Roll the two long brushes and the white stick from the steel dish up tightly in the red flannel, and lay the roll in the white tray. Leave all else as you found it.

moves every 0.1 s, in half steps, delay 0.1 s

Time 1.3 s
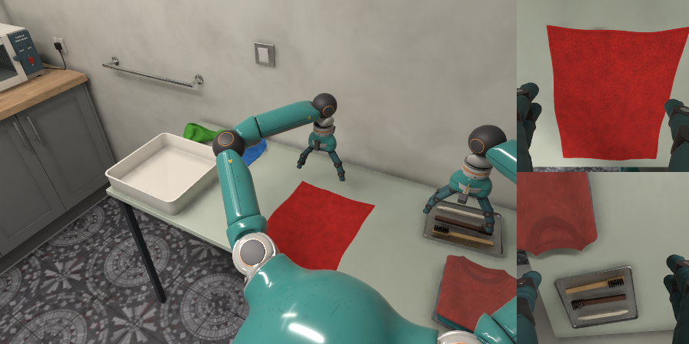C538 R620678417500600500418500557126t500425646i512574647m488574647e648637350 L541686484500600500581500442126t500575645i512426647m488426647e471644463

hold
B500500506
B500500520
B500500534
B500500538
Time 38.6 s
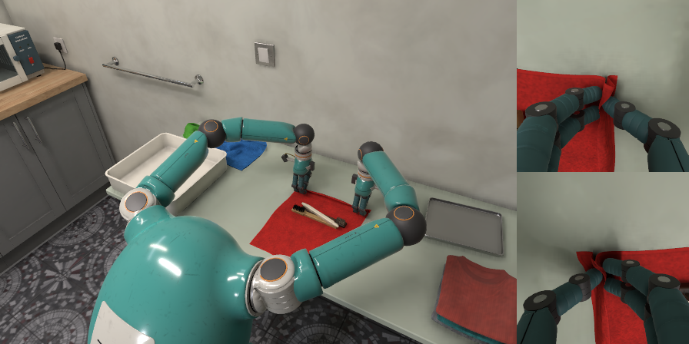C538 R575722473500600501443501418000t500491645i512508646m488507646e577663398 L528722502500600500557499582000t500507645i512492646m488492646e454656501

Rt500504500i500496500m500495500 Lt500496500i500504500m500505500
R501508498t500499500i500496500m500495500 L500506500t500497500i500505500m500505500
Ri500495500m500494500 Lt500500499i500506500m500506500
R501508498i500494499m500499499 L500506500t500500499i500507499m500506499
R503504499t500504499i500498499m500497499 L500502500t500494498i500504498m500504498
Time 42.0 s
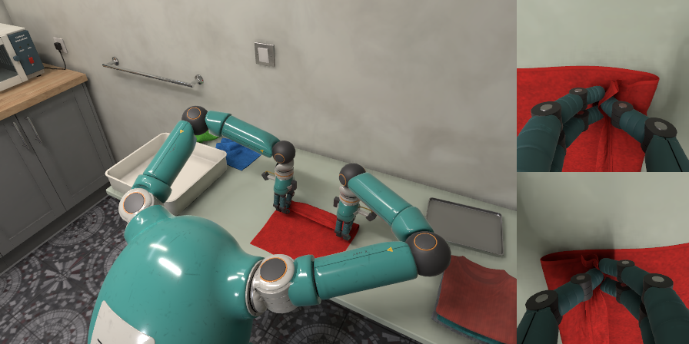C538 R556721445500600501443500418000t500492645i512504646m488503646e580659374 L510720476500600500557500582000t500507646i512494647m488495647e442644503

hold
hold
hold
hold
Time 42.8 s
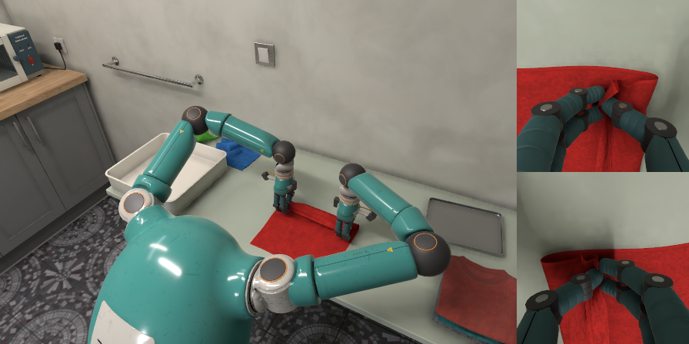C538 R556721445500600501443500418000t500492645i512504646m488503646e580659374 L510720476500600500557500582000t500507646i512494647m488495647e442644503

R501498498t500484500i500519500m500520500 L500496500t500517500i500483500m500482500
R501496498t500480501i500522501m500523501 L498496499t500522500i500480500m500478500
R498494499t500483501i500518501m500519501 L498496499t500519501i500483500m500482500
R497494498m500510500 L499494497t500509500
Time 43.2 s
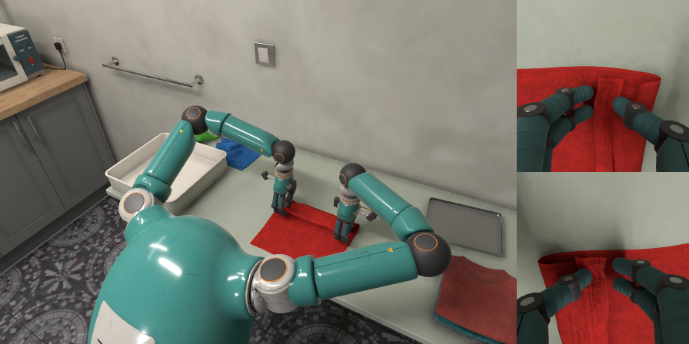C538 R556720444500600500443500418028t500477646i512521647m488521647e580659373 L510719476500600500557500582027t500523645i512479647m488479647e442644503

R497490498t500497500 L499490497m500496500
R499484497i500501500m500501500 L498484496
R498470496 L496470495
R496460495 L496460495
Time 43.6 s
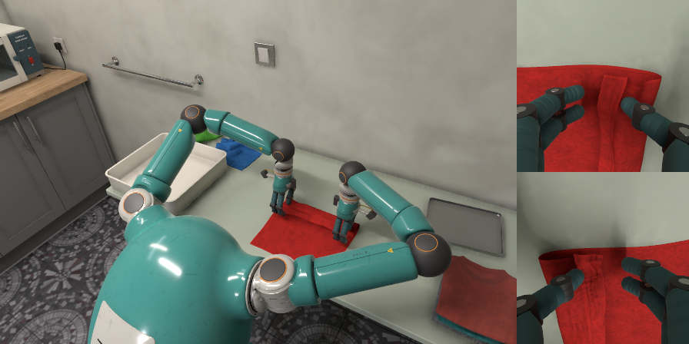C538 R555717443500600500443500418039t500471646i512527647m488527647e579658373 L509716475500600500557500582038t500528645i512473646m488473646e442643503

R496462495 L496462495
R496472495 L498472496
R498486499 L499484497
R500496500 L500496500
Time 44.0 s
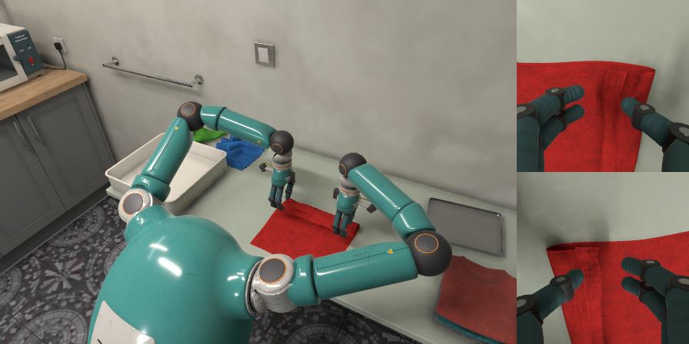C538 R555710442500600501443500418039t500471646i512527647m488527647e579656372 L509709474500600500557500582038t500528645i512473646m488473646e440640502

hold
hold
B500501500
B498505500
B494512500
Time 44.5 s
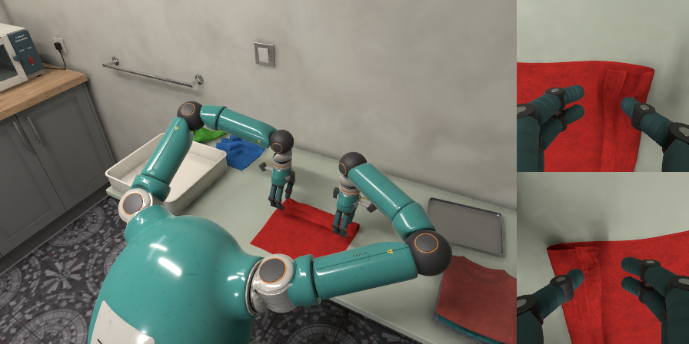C538 R554710443499600500443500418039t500471646i512527647m488527647e578656372 L508709474500600500557500582038t500528645i512473646m488473646e439640502

L497500501498500499500 B490520500
R496498499 B488526499
B487529499
B487529500
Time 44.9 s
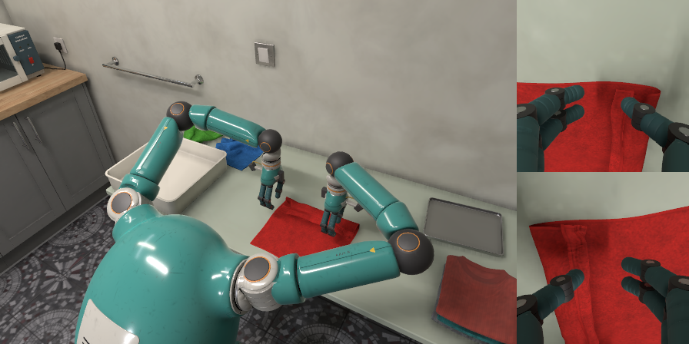C538 R544710444500600500443500418039t500471646i512527647m488527647e570656373 L498709476500600500557500582038t500528645i512473646m488473646e431640503

B488526500
B490520500
B494512500
hold
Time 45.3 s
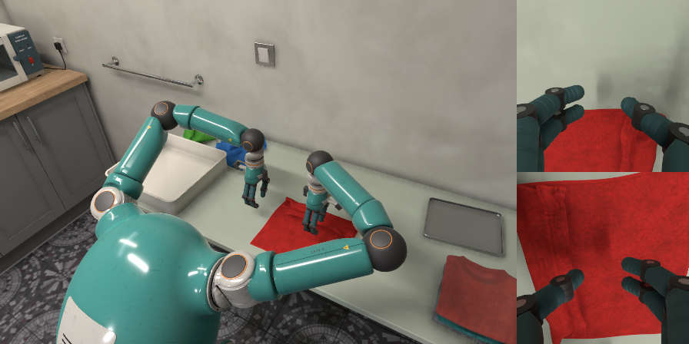C538 R532710446500600500443500418039t500471646i512527647m488527647e558656375 L487709478500600500557500582038t500528645i512473646m488473646e419640506

hold
hold
hold
hold
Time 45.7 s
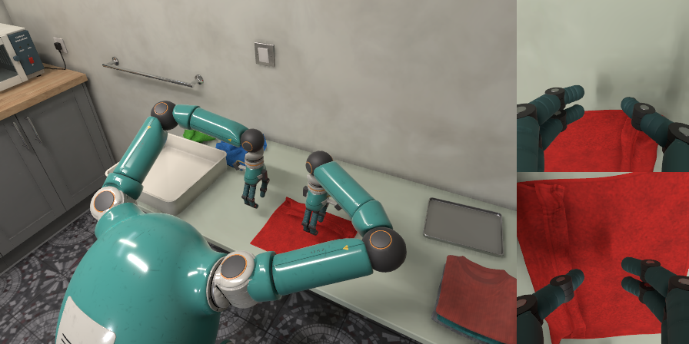C538 R533710446500600500443500418039t500471646i512527647m488527647e557656375 L487709478500600500557500582038t500528645i512473646m488473646e418640506

hold
hold
R503498481 L503498481
R505498460 L505496460
R508496436 L509494434
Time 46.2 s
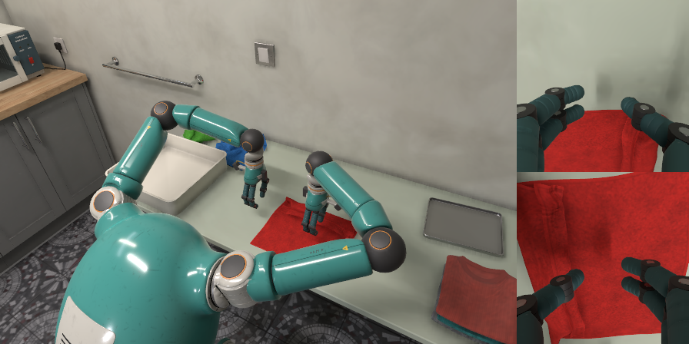C538 R533710445500600500443500418039t500471646i512527647m488527647e557656374 L487709476500600500557500582038t500528645i512473646m488473646e419640505

R512494419 L513494418
R514494413 L512494412e543496466
R512494415498500499500 L511496417e543506471
R509496432 L510496433e536506474
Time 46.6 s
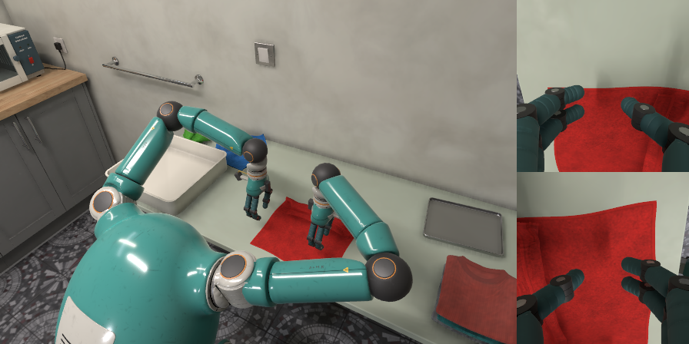C538 R535709428500600501443501418039t500471646i512527647m488527647e554658356 L489708460500600500557500582038t500528645i512473646m488473646e426638499

R507498452 L508496451e525498476
R505498474 L503498473
hold
hold
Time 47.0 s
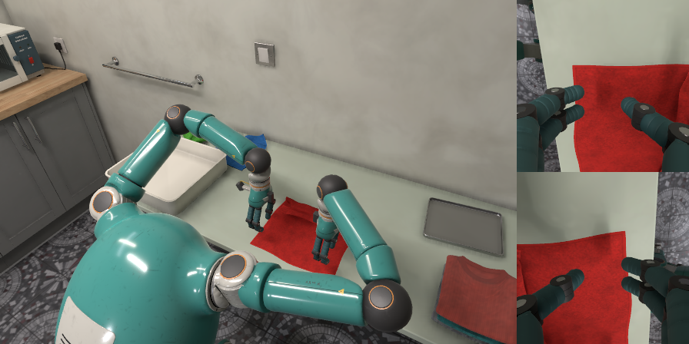C538 R537708417500600500443500418039t500471646i512527647m488527647e550659344 L491707449500600500557500582038t500528645i512473646m488473646e432638494

hold
R501516498 L498516496
R502534497 L494534491
R503548495 L492548487
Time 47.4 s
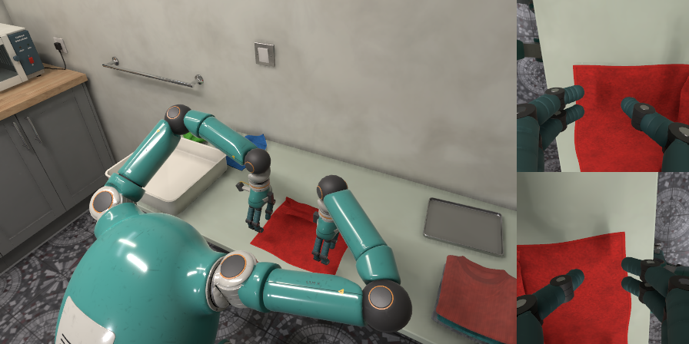C538 R537709417500600500443500418039t500471646i512527647m488527647e550659344 L491708448500600500557500582038t500528645i512473646m488473646e432638494

R503554495 L492552487
R502544497 L495546492
R501532498 L498534496
R500522500 L498522499
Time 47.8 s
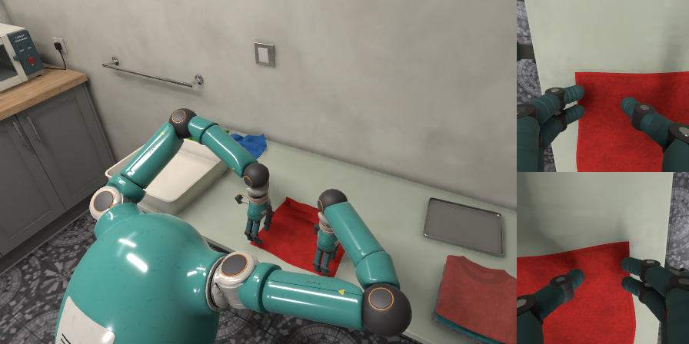C538 R537720416500600500443500418039t500471646i512527647m488527647e550660342 L489720446500600500557500582038t500528645i512473646m488473646e435643495

R500514500 L500514500
R500508500
L502504501
hold
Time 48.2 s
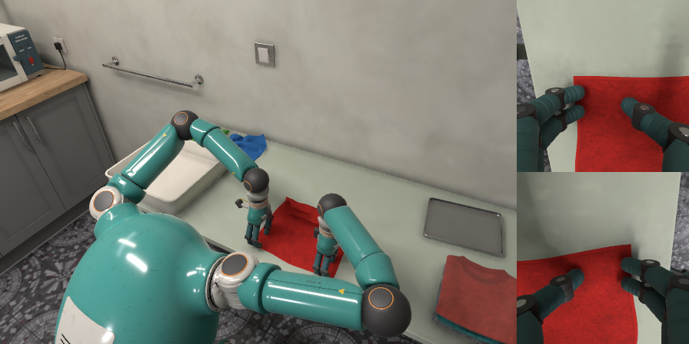C538 R537722416500600500443500418038t500471646i512527646m488527646e550660342 L489722446500600500557500582038t500528645i512473646m488473646e436644495

Li500500501
Rt500505500i500497501m500497501 Lt500496500i500503501m500503501
R502506504i500496501m500496501 L502504504t500495500i500504500m500504500
R504504505t500505500 L503506507i500505500m500505500
R506506506t500505500i500495500m500495500 L505508508t500495500i500505500m500505500
R506506506t500505500i500495500m500495500 L505506508t500495500m500504500
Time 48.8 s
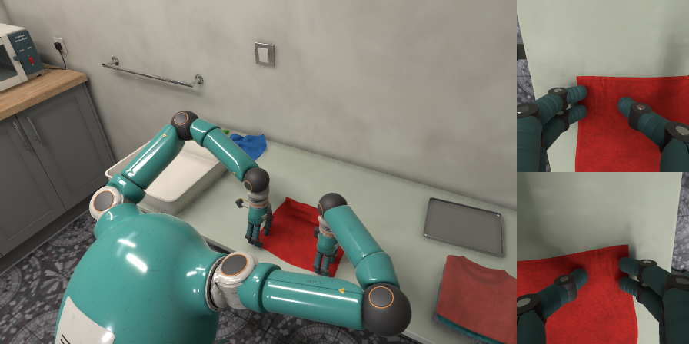C538 R538722416500600500443500418030t500476646i512523647m488523647e550660343 L490722446500600499557500582029t500523645i512477646m488477646e436644495

R506506506t500505500i500495500m500495500 L505506508t500496500i500504500m500504500
R506506506t500505500i500495500m500496500 L505506508t500496500i500504500m500504500
R506506506t500505500i500496500m500496500 L505506508t500496500m500504500
R506506506t500505500i500496500m500496500 L505506508t500496501i500503501m500504501
